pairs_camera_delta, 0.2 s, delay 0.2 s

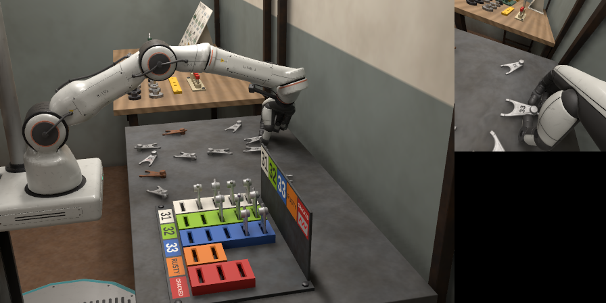R 119 -39 1825, -24 89 39, 3 -39 92, 12, tips 24 38 155, 26 81 157, 9 62 105, -14 57 94, -31 56 84. Base. Camera 665, -2 -92 -38

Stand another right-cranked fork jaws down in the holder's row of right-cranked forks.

position x=+0 y=+0 z=+0 grip=-12 thumb thumb_x=+1 thumb_y=+14 thumb_z=-4 index index_x=+2 index_y=-10 index_z=-5 middle middle_x=+0 middle_y=+0 middle_z=-8 ring ring_x=+0 ring_y=+0 ring_z=-7 little little_x=+2 little_y=+2 little_z=-6 | base forward=+0 left=+0 turn_left=+0.0
